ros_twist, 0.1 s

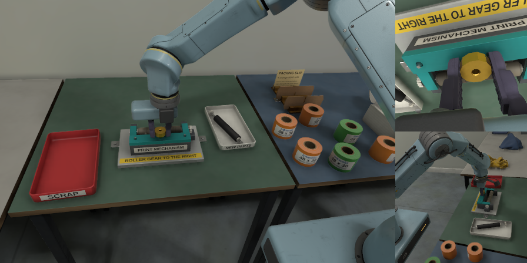R 452 393 77, 0 -1 -100, 0 100 -1, 28. Camera -63 432 510, 75 -18 -64, -18 -98 7

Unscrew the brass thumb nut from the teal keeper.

twist: {linear: {x: 0.013, y: 0.001, z: 0.006}, angular: {x: 0.01, y: -0.01, z: 0.62}}
gripper: {position: 0.018}
